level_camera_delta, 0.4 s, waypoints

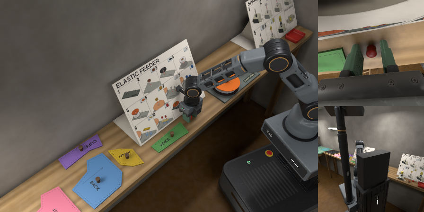R 143 1090 891, 1 100 0, 73 0 69, 34. Base. Camera 1906, 0 75 66, 100 0 0

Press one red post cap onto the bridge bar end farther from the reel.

R500502500500499500466 B500500500
